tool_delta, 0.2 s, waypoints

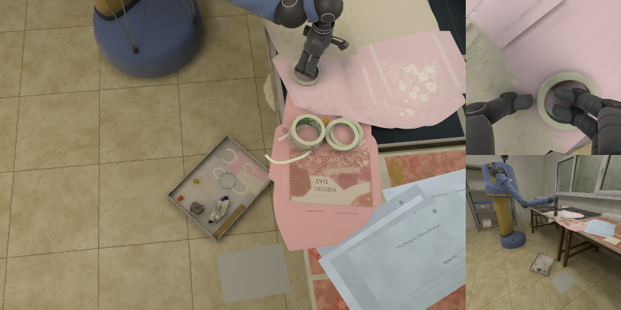R 278 1147 728, 4 100 -1, -51 1 -86, 30, tips 0 -27 158, 15 26 160, -15 25 159. Camera 1894, 2 94 34, 100 -2 0

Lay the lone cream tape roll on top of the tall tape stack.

R500500503500500500491t500505501i500495501m500496501
